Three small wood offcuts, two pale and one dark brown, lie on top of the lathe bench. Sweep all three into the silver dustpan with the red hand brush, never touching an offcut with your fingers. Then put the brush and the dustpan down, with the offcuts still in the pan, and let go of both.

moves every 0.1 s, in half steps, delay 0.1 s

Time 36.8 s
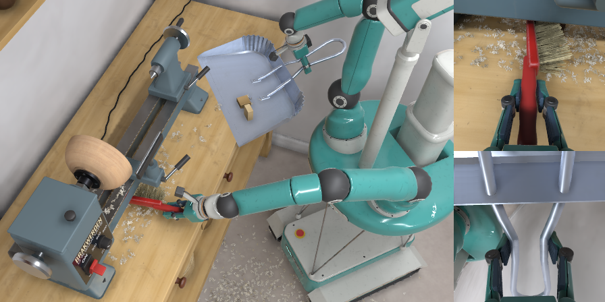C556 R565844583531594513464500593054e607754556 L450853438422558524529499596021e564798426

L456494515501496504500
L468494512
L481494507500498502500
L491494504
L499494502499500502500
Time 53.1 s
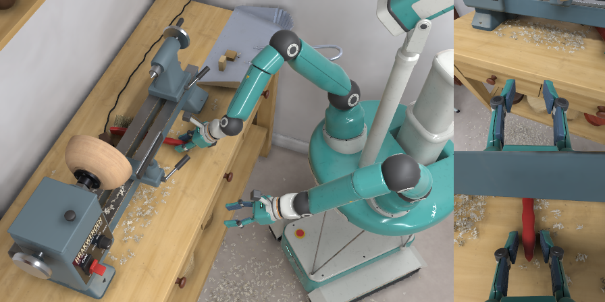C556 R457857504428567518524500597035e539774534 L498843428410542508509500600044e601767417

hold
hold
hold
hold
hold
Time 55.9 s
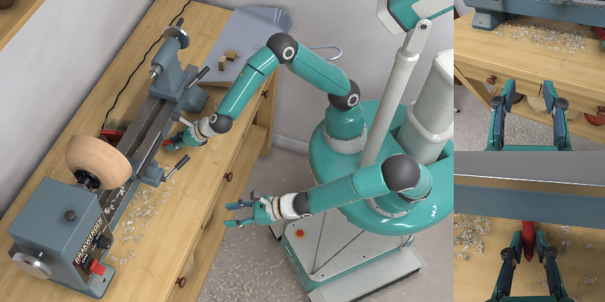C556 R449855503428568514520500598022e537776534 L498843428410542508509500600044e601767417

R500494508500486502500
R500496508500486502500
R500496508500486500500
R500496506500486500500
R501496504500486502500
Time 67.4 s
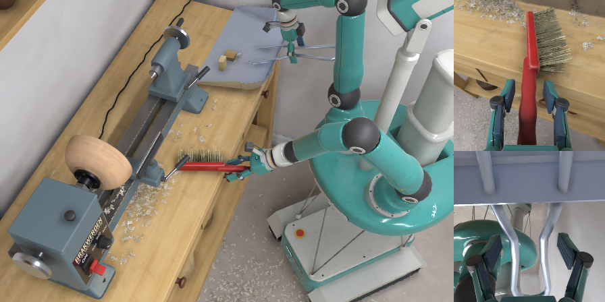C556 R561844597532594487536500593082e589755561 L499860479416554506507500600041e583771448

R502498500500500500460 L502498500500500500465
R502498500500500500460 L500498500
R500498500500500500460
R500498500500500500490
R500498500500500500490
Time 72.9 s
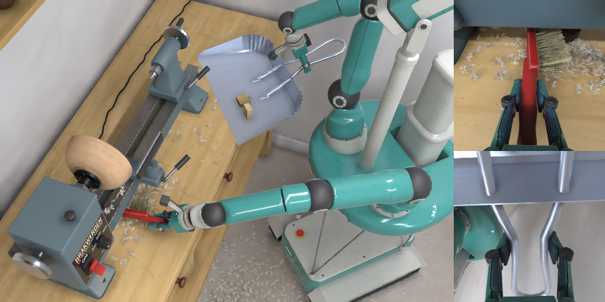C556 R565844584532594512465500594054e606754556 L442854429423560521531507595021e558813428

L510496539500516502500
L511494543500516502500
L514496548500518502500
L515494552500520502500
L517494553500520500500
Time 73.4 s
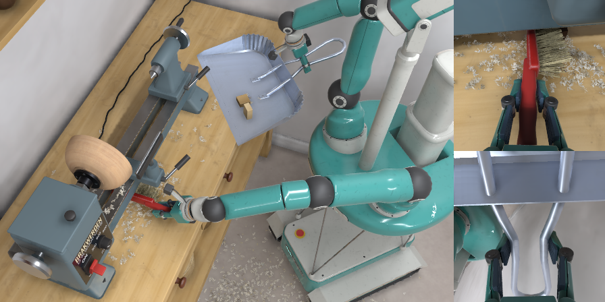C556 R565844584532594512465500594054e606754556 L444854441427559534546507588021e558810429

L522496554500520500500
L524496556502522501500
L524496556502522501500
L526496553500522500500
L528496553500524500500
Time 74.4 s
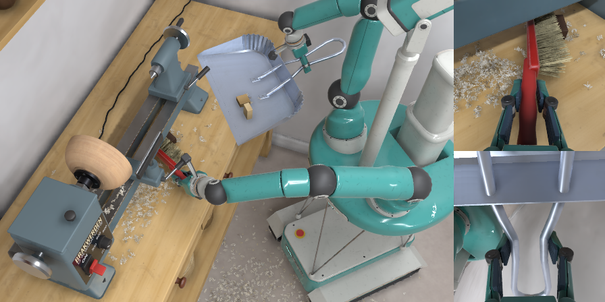C556 R565844584532594512465500594054e606754556 L458854470449560562580507560021e559805434

L533496535500518502500
L527496524500514500500
L518496516502510500500
L511496510
L505496505
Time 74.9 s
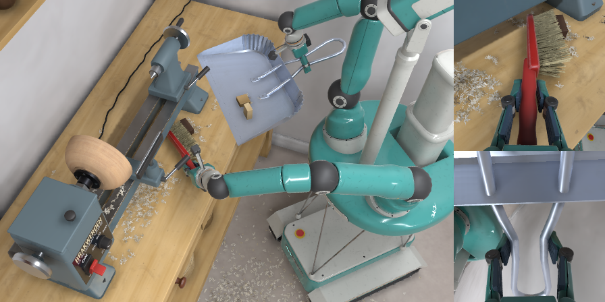C556 R565844584532594512465500594054e606754556 L466854479459560569588507547021e560802435

hold
hold
hold
hold
hold
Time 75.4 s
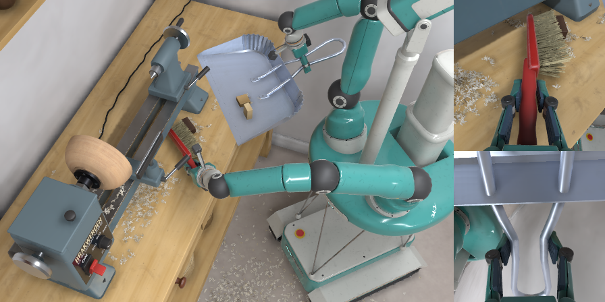C556 R565844584532594512465500594054e606754556 L467854479459560569588507547021e560801435

L505498503502506500500
L510500506503510497500
L519502512505514495500
L529504517506518492500
L536502520506516492500
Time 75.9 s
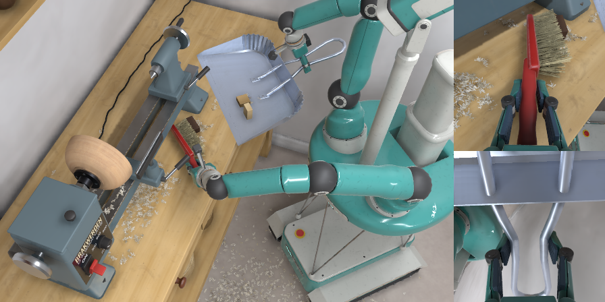C556 R565844584532594512465500594054e606754556 L469855481465560573591503541021e559803436

L541502523504510493500
L545500524503506495500
L547500523
L545500522502500500500
L543498522
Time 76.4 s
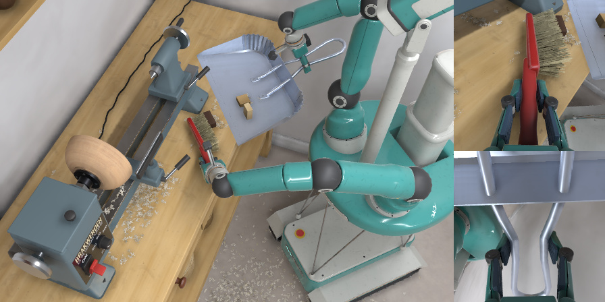C556 R565844584533594512465500594054e606754556 L480856487475558577594497533021e562797435

L543498522502500500500
L541496523502498500500
L537494524
L535492524502502501500
L533492527500504502500
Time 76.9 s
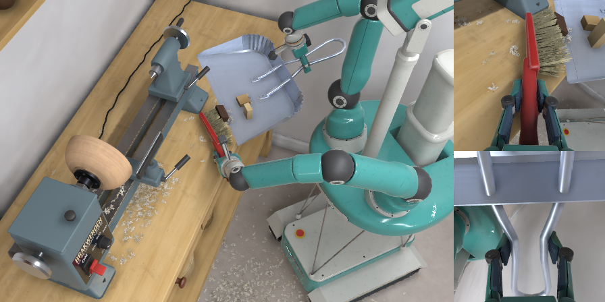C556 R565844584533594512465500594054e606754556 L491856493473558577594497535021e568787435

L529490526499504504500
L528492530500504506500
L526492529498504509500
L526492531496506509500
L524490531499506511500
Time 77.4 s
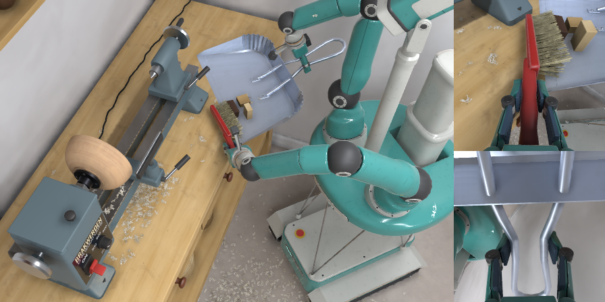C556 R565844584533594512465500594054e606754556 L499855501473558577595502532021e572782438

L519490528499504511500
L514492521498504507500
L509494512
L505496505502502501500
hold
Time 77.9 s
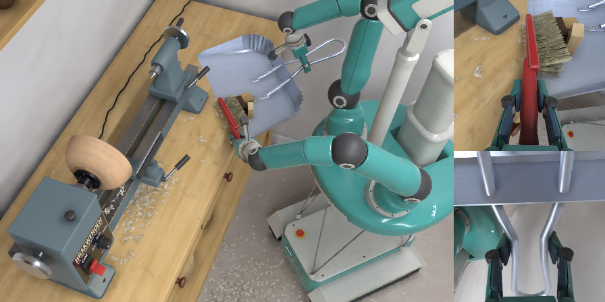C556 R565844584533594512465500594054e606754556 L504854507472558576596509528021e575778441

L500496500
L500496500500500502500
hold
hold
hold
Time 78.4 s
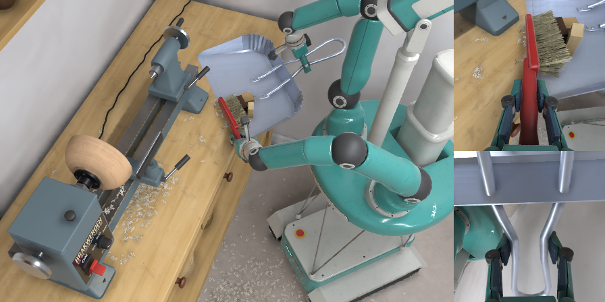C556 R565844584533594512465500594054e606754556 L504854507472558576596510528021e575778441

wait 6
L493492498
L484486494
L476474487499498502500
L471460483493498506500
L474446480486498512500
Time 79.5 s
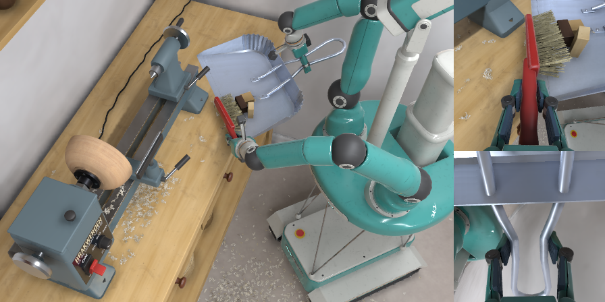C556 R565844584533594512465500594054e606754556 L500850505470559575595512528021e575779441

L484438479480498517500
R505498503499504502500 L494434483477496522500
R510498506499508502500 L497434486475492525500
R515496511500514500500 L498442492478490528500
R518496516500520500500 L502454500481492530500
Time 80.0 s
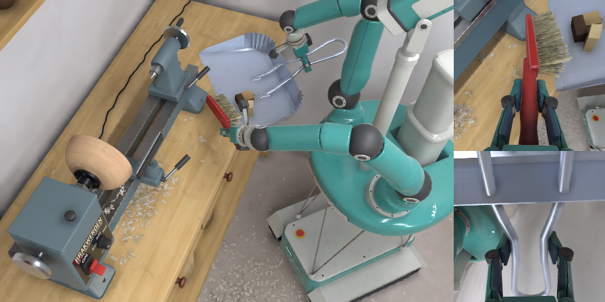C556 R567844585532594511469500595054e606754555 L496834500455567559589536528021e584770442

R520498524500524500500 L506470507483492531500
R521498528500524500500 L509484510484490533500
R520498530500524500500 L513500511484492533500
R520498532502526500500 L514510507485494533500
R522498530502526500500 L512516497486496534500
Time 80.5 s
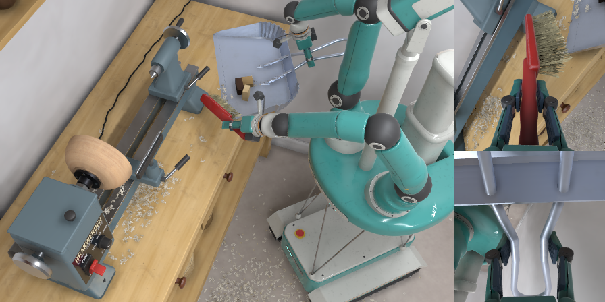C556 R572844592534594503491500600054e601753551 L498831502431558544572565525021e593763445

R523498527502526500500 L506514492486500536500
R529498517502524500500 L499512488490508533500
R533498508501524498500 L489510480492512533500
R526498496501524498500 L479508474495518530500
R510498489502522500500 L473506474497524528500
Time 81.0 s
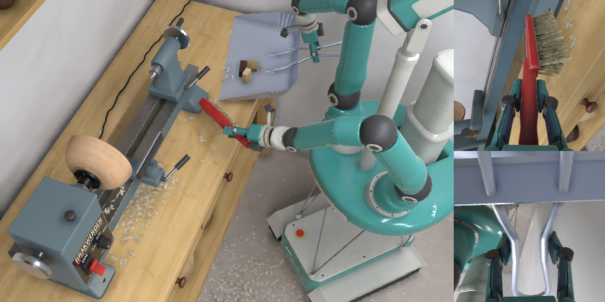C556 R579844597533594494516501599054e595753549 L498835498418538543548587514021e592764445

R484498492502520500500 L468504471498528525500
R458498496502516500500 L467506467498530523500
R443498502502512500500 L466506463500530523500
R439498505500510500500 L466506461500530523500
R446498505500510500500 L467504461500530523500
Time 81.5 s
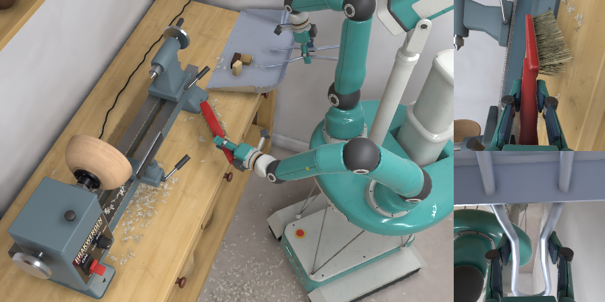C556 R570844595533594489531500595054e594753554 L489838489426522564530596502021e581774434

R454498505 L470502462500530525500
R470498503500504502500 L476502461500530525500
R484498502 L480504462500530523500
L486506462499526521500
L492508467498522517500
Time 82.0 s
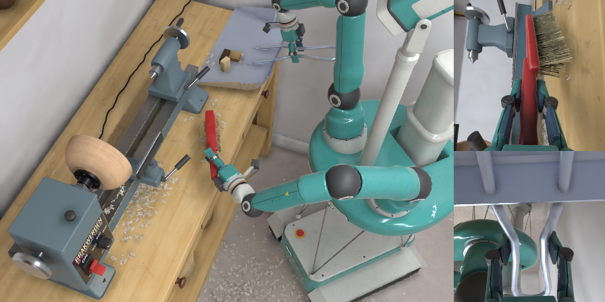C556 R561844596532594487536500593054e589755561 L481840478446509583508600495021e571789424

L497506478499516513500
L499502488500510506500
L500500494500504502500
hold
hold
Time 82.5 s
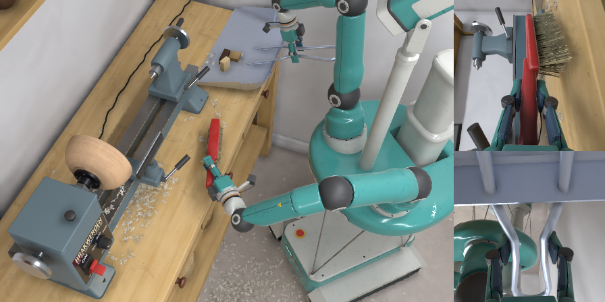C556 R561844596532594487536500593054e590755561 L481842473455506589499600493021e567798420

hold
L502498501
L502504501
R500498500 L500510500
L500516500
L500516500
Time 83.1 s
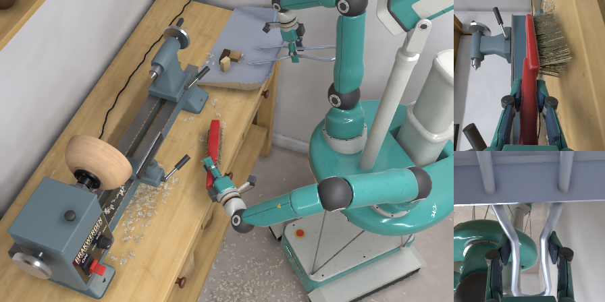C556 R561844596532594488536500593054e590755561 L481844473455506589499600493021e566798420

L500512500
L502506500
R500498500500500500532 L502502501500500500531
hold
hold
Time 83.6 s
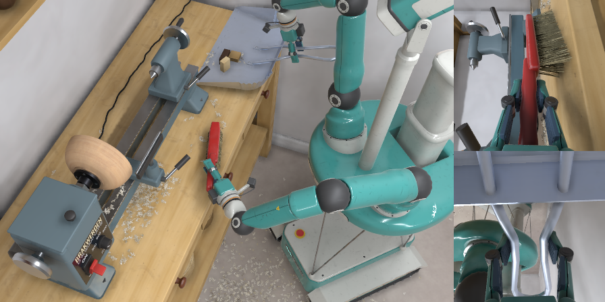C556 R561844596532594488536500593054e589755561 L481847473454506589499600493022e565800420

hold
hold
hold
hold
hold
R499488502 L509498496
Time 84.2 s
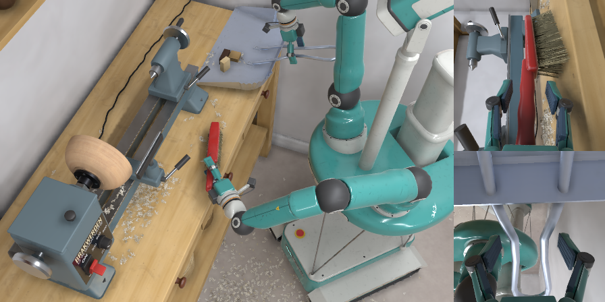C556 R561844596532594488536500593086e589755561 L481847474455506589499600493052e565801420

R495474503 L520498489
R487454505 L536496481
R479436507500500500510 L549496475
R476422510 L559498473
R476420510 L563498470
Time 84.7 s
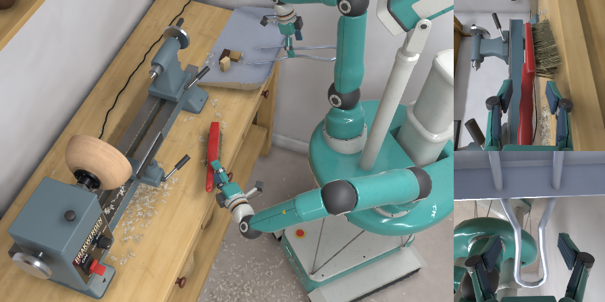C556 R558835597532594488536500593086e591755560 L488847470454506589499600493053e569796416

R480436509 L561492470
R487458505 L555486472500502500517
R495480503 L542480479
R499492502 L528476487
L513480495
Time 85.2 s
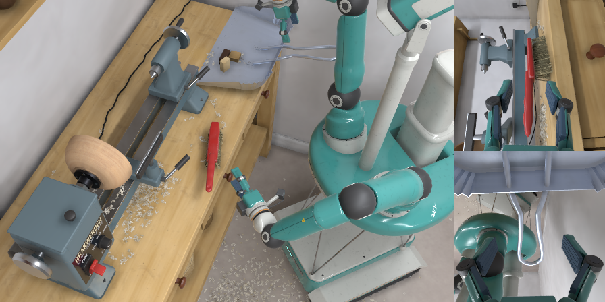C556 R553820599532594488536500593096e590755561 L503845462454506589499600493053e579789409

L504486499
hold
hold
hold
hold
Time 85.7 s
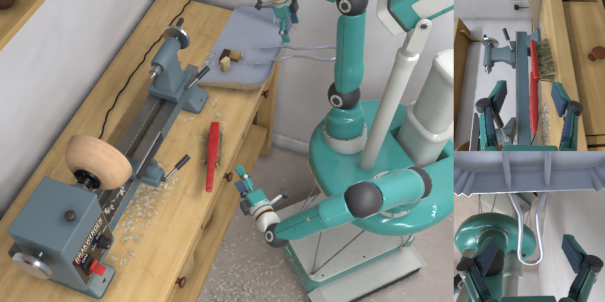C556 R553820599532594488536500593096e590755562 L505842461455506589499600493069e581786409

hold
hold
hold
hold
hold
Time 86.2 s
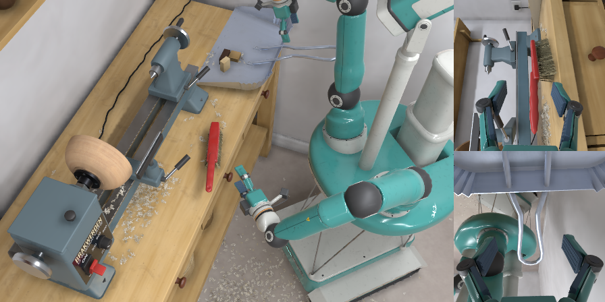C556 R553820599532594488536500593096e590755562 L505842461455506589499600493069e581787409

done
